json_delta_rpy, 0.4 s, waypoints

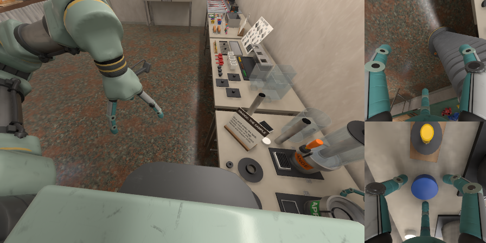R 184 -768 841, 0 0 -100, 50 87 0, 81, tips 0 -49 146, 42 25 147, -42 25 147. L 337 182 1222, 0 0 -100, 0 -100 0, 142, tips 0 82 147, 71 -41 147, -71 -41 147. Base. Camera 97 5 1525, 59 6 -81, 10 -100 0

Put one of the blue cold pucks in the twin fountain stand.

{"right": {"position": {"x": -0.2, "y": -0.3, "z": -0.2}, "rotation": {"roll": 0.0, "pitch": 0.1, "yaw": 0.0}, "grip": 0.51, "thumb": {"thumb_x": 0.0, "thumb_y": 5.0, "thumb_z": 0.0}, "index": {"index_x": -4.0, "index_y": -3.0, "index_z": 0.0}, "middle": {"middle_x": 4.0, "middle_y": -3.0, "middle_z": 0.0}}, "left": {"position": {"x": 0.3, "y": -0.2, "z": -0.1}, "rotation": {"roll": 0.0, "pitch": 0.1, "yaw": 0.0}}, "base": {"forward": 0.1, "left": 0.0, "turn_left": 0.0}}
